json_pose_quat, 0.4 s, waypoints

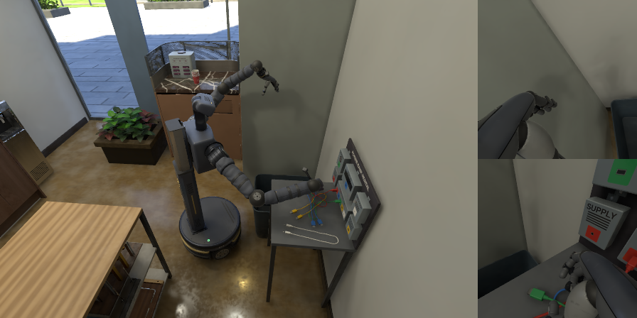R 560 -501 50, -1 53 -85, 100 2 0, 24, tips 17 20 106, 17 74 108, 6 44 75, -10 40 67, -21 39 59. L 605 84 449, 0 0 -100, -100 0 0, 96, tips 15 12 123, 21 -106 124, 4 -106 125, -13 -107 122, -28 -104 102. Base. Camera -274 -1276 1142, 32 71 -63, 90 -43 -3
{"right": {"position": [0.560, -0.501, 0.050], "rotation": [0.196, -0.673, -0.687, -0.192], "gripper": 0.024, "thumb": [0.017, 0.020, 0.106], "index": [0.017, 0.074, 0.108], "middle": [0.006, 0.044, 0.075], "ring": [-0.010, 0.040, 0.067], "little": [-0.021, 0.039, 0.059]}, "left": {"position": [0.605, 0.084, 0.449], "rotation": [0.000, 0.708, -0.707, 0.000], "gripper": 0.096, "thumb": [0.015, 0.012, 0.123], "index": [0.021, -0.106, 0.124], "middle": [0.004, -0.106, 0.125], "ring": [-0.013, -0.107, 0.122], "little": [-0.028, -0.104, 0.102]}, "base": [0.000, 0.000, 0.000]}

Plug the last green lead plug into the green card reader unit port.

{"right": {"position": [0.560, -0.497, 0.043], "rotation": [0.185, -0.678, -0.689, -0.180], "gripper": 0.023, "thumb": [0.017, 0.021, 0.106], "index": [0.017, 0.072, 0.108], "little": [-0.021, 0.040, 0.059]}, "left": {"position": [0.605, 0.083, 0.449]}}
